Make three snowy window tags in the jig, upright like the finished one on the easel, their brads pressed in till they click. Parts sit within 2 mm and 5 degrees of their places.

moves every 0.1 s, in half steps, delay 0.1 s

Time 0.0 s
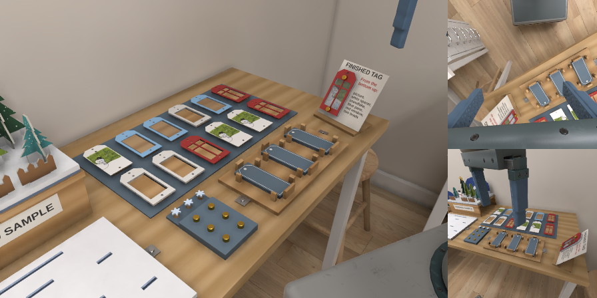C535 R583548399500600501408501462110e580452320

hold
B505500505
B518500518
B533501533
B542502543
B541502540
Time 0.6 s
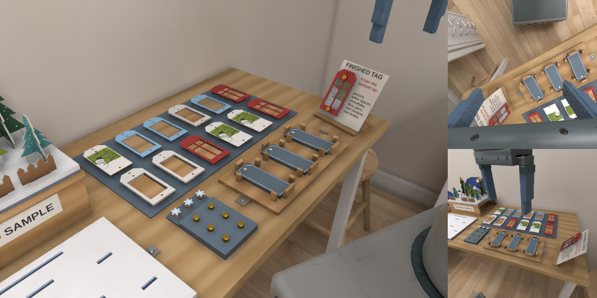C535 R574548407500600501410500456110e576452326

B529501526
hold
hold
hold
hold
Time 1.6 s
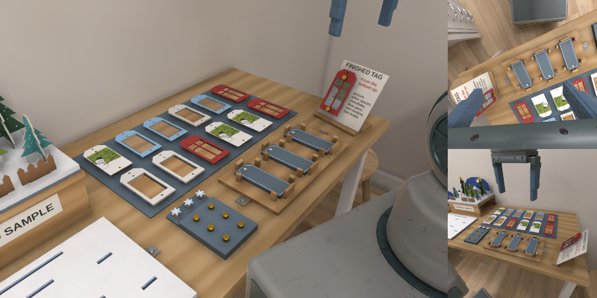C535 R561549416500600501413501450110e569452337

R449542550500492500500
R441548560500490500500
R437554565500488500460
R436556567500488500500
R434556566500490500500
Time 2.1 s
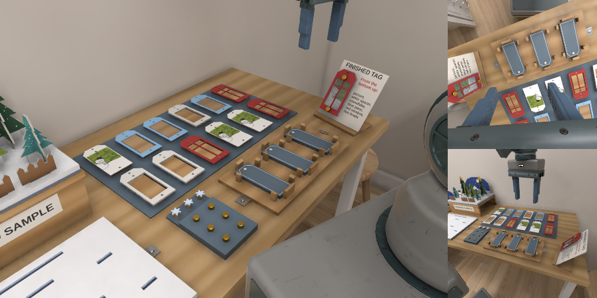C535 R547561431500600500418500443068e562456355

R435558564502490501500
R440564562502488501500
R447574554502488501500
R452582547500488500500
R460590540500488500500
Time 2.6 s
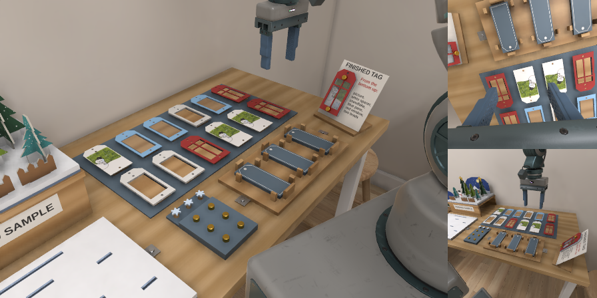C535 R531579447500600500424500435068e552468377

R467596534500490500500
R473600530502490501500
R474600526502488501500
R476592522502488501500
R479582519500492500500
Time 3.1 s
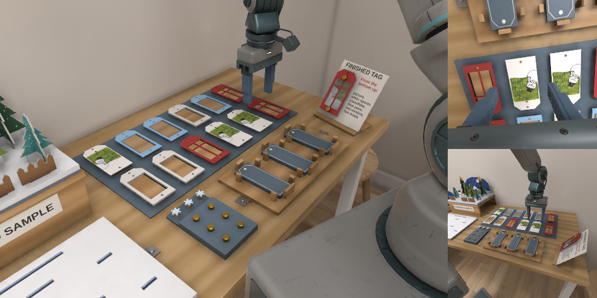C535 R522605455500600500432500427068e545485394

R485562515500494500500
R491542511
R495520507501498503500
hold
hold
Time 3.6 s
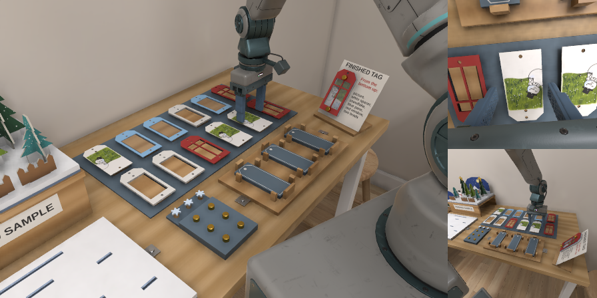C535 R519617459500600500435500424068e541496401

hold
R498502499501498498500
R496508500
R493512501
R495514502
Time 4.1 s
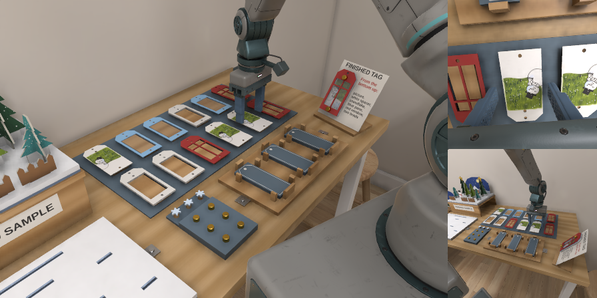C535 R518618459500600500435500424068e541497402

R497514501
R500514500
hold
hold
hold
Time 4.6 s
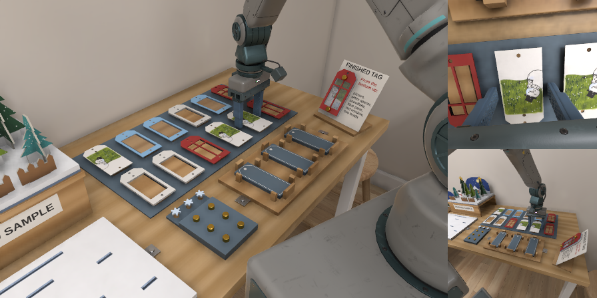C535 R518621459500600500435500424068e540499403

hold
R500500500500500500486
hold
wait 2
R500498500500500500497
R500490500
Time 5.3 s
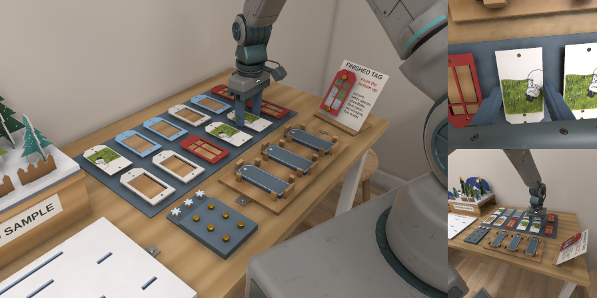C535 R518621459500600500435500424057e540499403

R503478497
R518462488
R537452474
R561456458498500499500
R580470442
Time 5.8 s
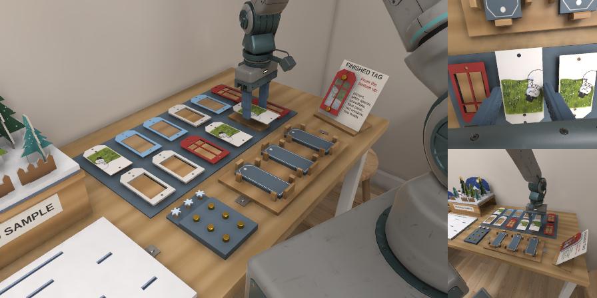C535 R523612455500600500435501424056e543492399

R591486436
R594496435
R586506438498502499500
R576514447
R555518460
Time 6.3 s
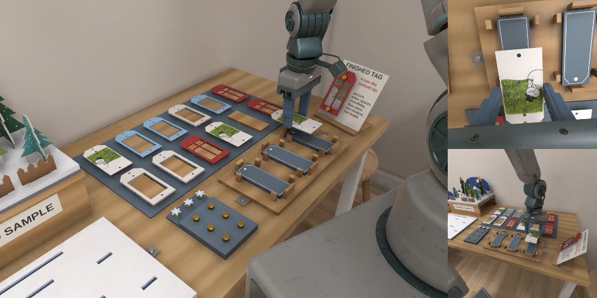C535 R546611439501600499435500424056e555480392

R537518474
R518510488
R507504494
R500500500
hold
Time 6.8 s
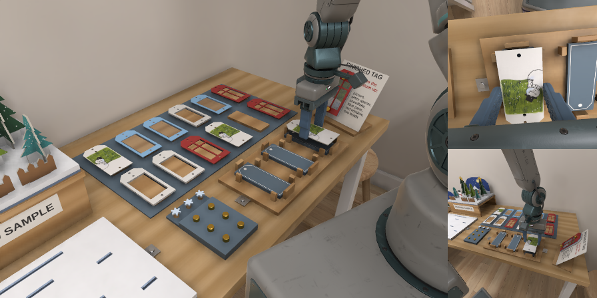C535 R553614434501600499435500424056e560479392

hold
hold
R502510501
R501522503502498501500
R501524503
R500520500
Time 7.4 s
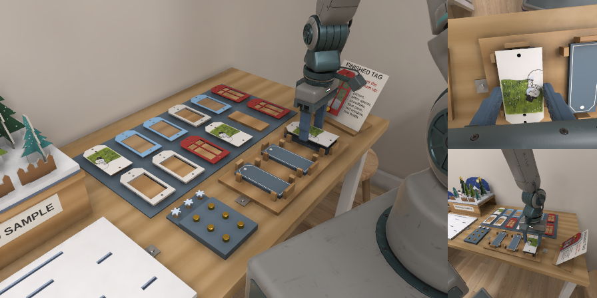C535 R553616435501600500435500424056e560480393

R500514500
R500512500
hold
R500502500
hold
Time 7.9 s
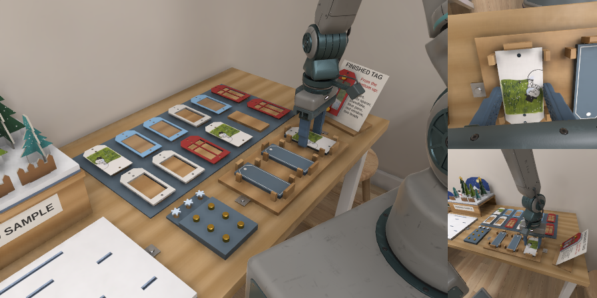C535 R553619435501600500435501424057e560483396

hold
R500500500500500500512
hold
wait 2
R500492500
R500478500
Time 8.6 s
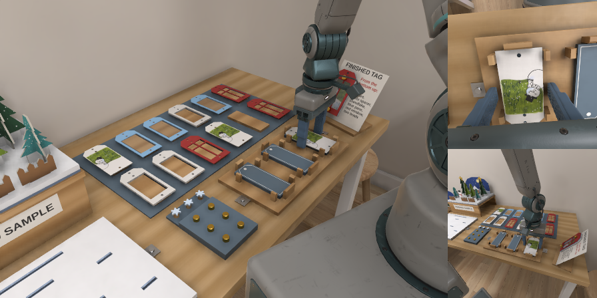C535 R553619435501600500435501424069e560483396

R488464504
R466460514
R437466526
R411478537
R398488542
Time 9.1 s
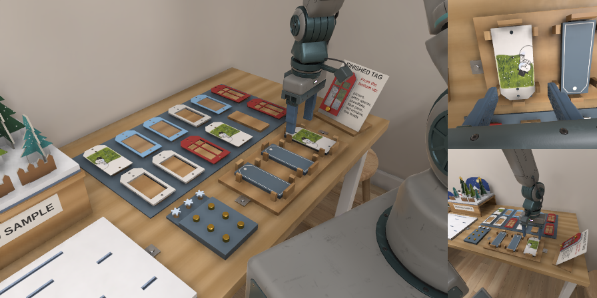C535 R544611439501600500435501424069e556479392

R394496543502500501500
R394500543
R394500543
R393500545
R393502545
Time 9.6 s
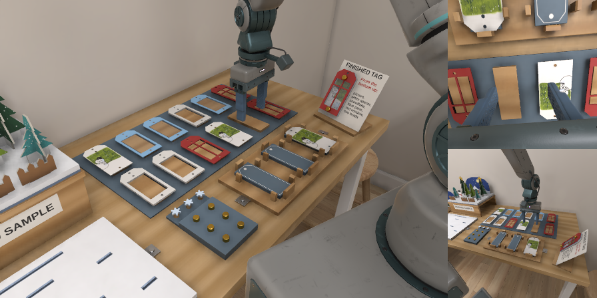C535 R516610450501600500435501424069e542486394

R394502543
R394504543
R399506541
R407512537
R425516530
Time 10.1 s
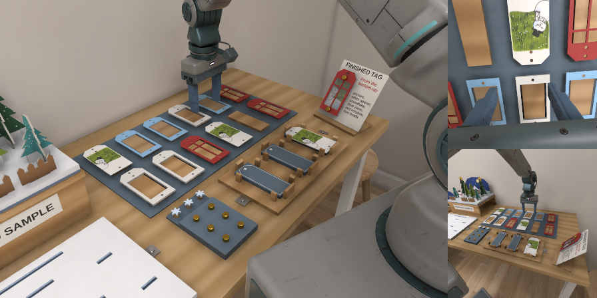C535 R488611461501600500435501424069e527501398

R448518522
R471512514
R489506506
hold
hold
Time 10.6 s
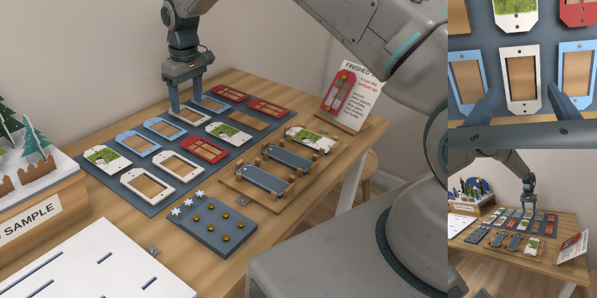C535 R478614465500600501435501424069e521513400

hold
hold
R500514500
R501528498
R501532498
R501524498502502501500
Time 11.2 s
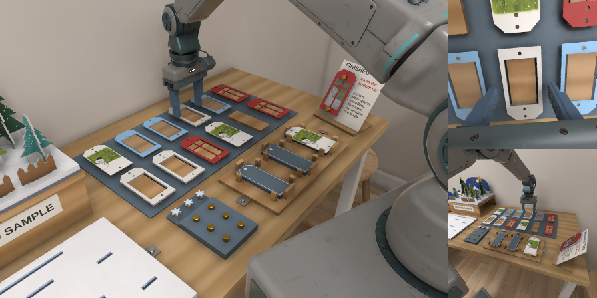C535 R478618465500600501435501424069e521515401

R500512500
R500504500500500500500
hold
hold
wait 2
R500500500500500500486
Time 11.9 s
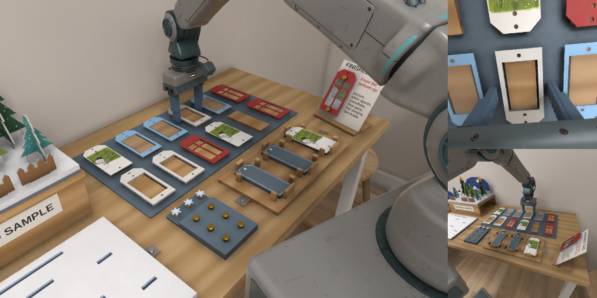C535 R478620465500600501435501424069e520516401

hold
hold
hold
R500494500500500500497
R500484500
R510470496
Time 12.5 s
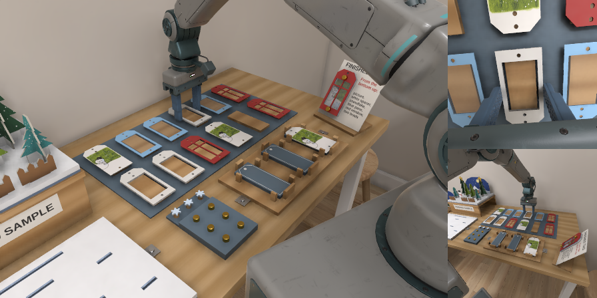C535 R478619465500600501435501424057e520515401

R531458487
R559458477
R585468466
R603480460
R609490456
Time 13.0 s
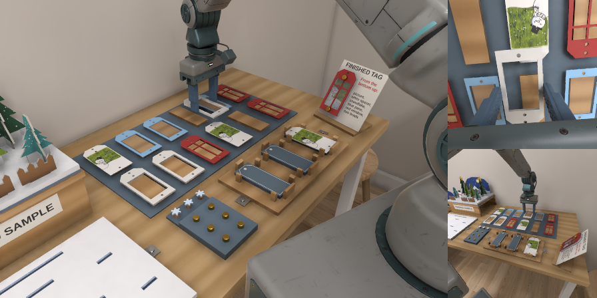C535 R492611459500600501435501424056e527502398

R609496456
R607500455
R607500455
R607498455
R606498457
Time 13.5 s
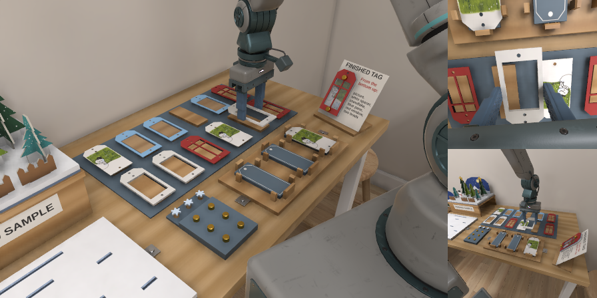C535 R521610448500600502435501424056e542486394

R608500458
R604504458
R594508461
R575512470
R554514479
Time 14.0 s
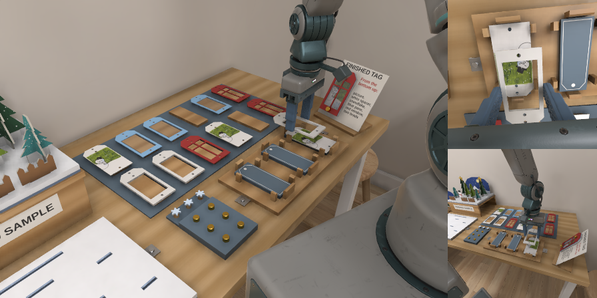C535 R547611437500600501435501424056e557478391

R531510487
R513506495
hold
hold
hold
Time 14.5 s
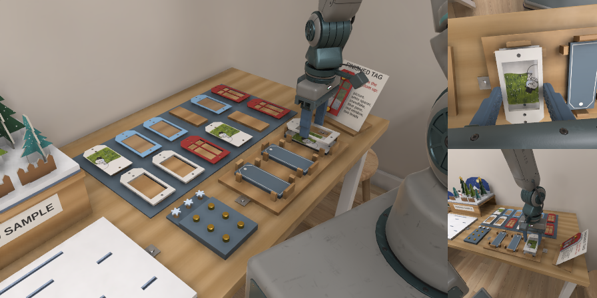C535 R553613435500600501435501424056e561478391

R500510500
R500518500
R500522500
R500518500501500498500
R500514500
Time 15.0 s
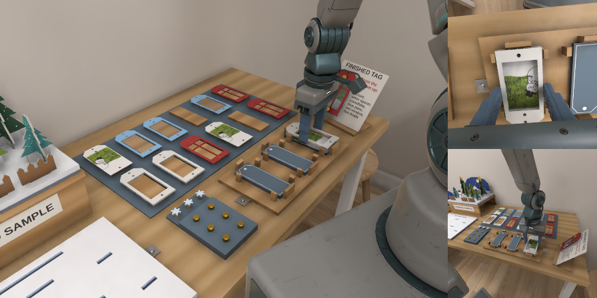C535 R553617435500600501435501424057e561480393

R500510500
R500506500
hold
hold
R500500500500500500508
hold
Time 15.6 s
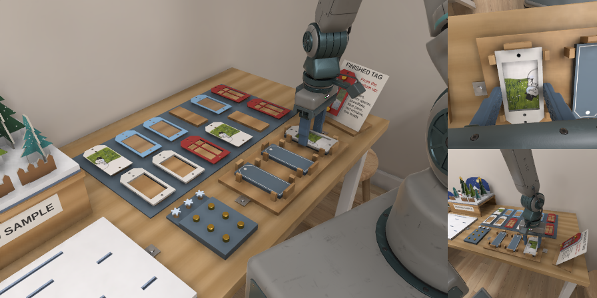C535 R553618435501600501435502424056e560482395

hold
hold
R500492500
R500478500
R489466491
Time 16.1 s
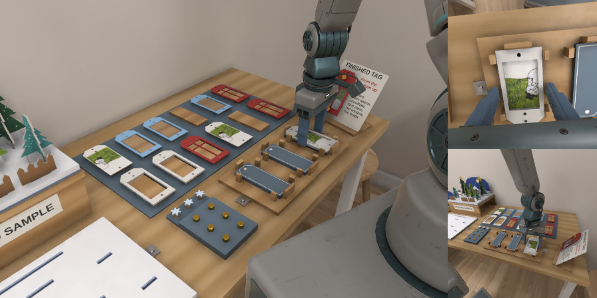C535 R553616435501600502435502424064e560480393

R469464476
R446472458
R426482444
R414490435
R411494433
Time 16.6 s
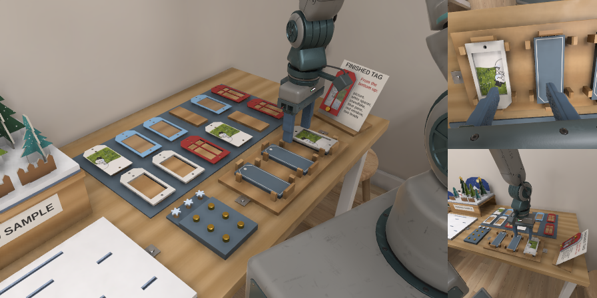C535 R540610425501600502435502424064e554475386

R411498433
R411500433
R411500433
R411500433
R411500433499500502500
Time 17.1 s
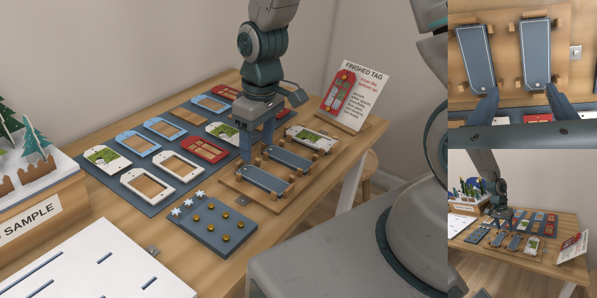C535 R517610407501600501435502424064e538472376

R411502433
R416506437
R424510443
R439514453
R455516467
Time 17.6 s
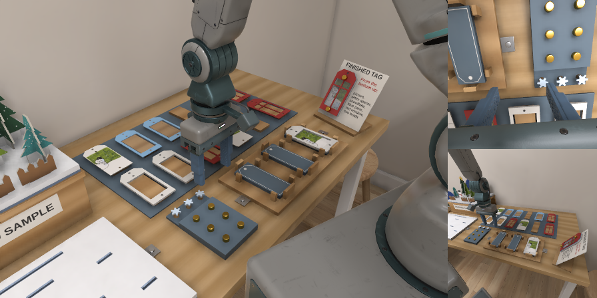C535 R495611391500600501435501424064e523473365

R473512480
hold
hold
hold
hold
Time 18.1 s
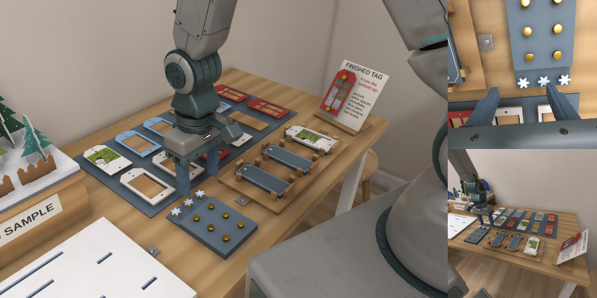C535 R490613387500600501435501424064e518475363

R500504500500500500460
R501508498500500500460
R501512498500500500469
R502514496
R502518496
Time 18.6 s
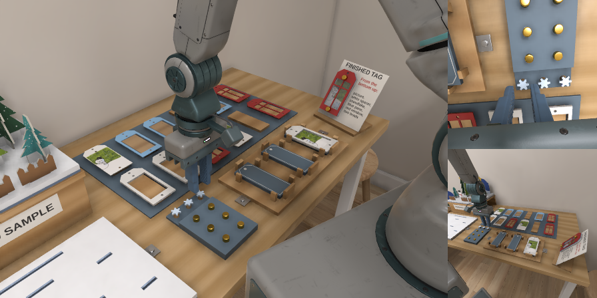C535 R490616387500600501435501424022e517477364

R501518498
R500516500
R500514500
hold
hold
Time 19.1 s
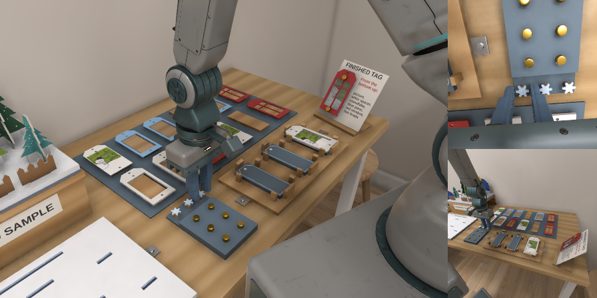C535 R490620386500600501435501424022e515479365

hold
R502500501500500500493
hold
R500498500
R500490500
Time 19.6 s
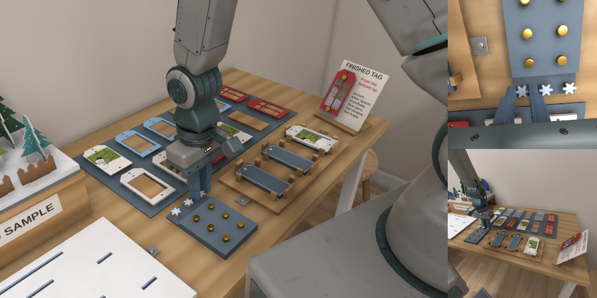C535 R490619386500600501435501424018e515479365

R503478503
R518466514
R539460527e540470497
R563466546
R580476559
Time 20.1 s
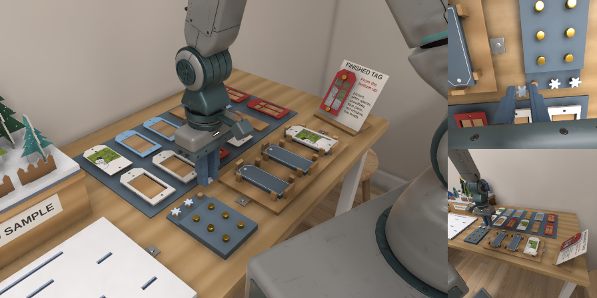C535 R498612392500600501435501424018e523473365

R589488567
R592496566
R592498566
R593500568
R593500568
